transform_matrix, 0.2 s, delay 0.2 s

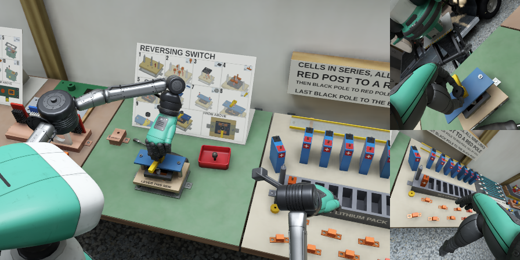R 535 -309 1068, 0 0 -100, 100 0 0, 96, tips 15 -12 123, 21 106 124, 4 106 125, -13 107 122, -28 104 102. L 501 174 979, 0 -1 -100, 97 26 -1, 13, tips 16 -26 124, 15 -64 125, 7 -45 63, -10 -42 56, -22 -42 51. Base. Camera -41 -550 1926, 50 52 -69, 68 -73 -5
right matrix: 0.000 1.000 -0.001 0.535 1.000 0.000 -0.001 -0.309 -0.001 -0.001 -1.000 1.068; gripper: 0.096; thumb: 0.015 -0.012 0.123; index: 0.021 0.106 0.124; middle: 0.004 0.106 0.125; ring: -0.013 0.107 0.122; little: -0.028 0.104 0.102
left matrix: -0.257 0.966 -0.004 0.501 0.966 0.257 -0.009 0.174 -0.007 -0.006 -1.000 0.979; gripper: 0.013; thumb: 0.016 -0.026 0.124; index: 0.015 -0.064 0.125; middle: 0.007 -0.045 0.063; ring: -0.010 -0.042 0.056; little: -0.022 -0.042 0.051
base: 0.000 0.000 0.000

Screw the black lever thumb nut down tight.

right matrix: 0.000 1.000 -0.001 0.535 1.000 0.000 0.000 -0.308 0.000 -0.001 -1.000 1.069
left matrix: 0.120 0.993 0.007 0.501 0.993 -0.120 0.003 0.177 0.004 0.006 -1.000 0.979; gripper: 0.000; thumb: 0.016 -0.036 0.122; index: 0.016 -0.056 0.123; ring: -0.011 -0.042 0.056; little: -0.021 -0.041 0.052
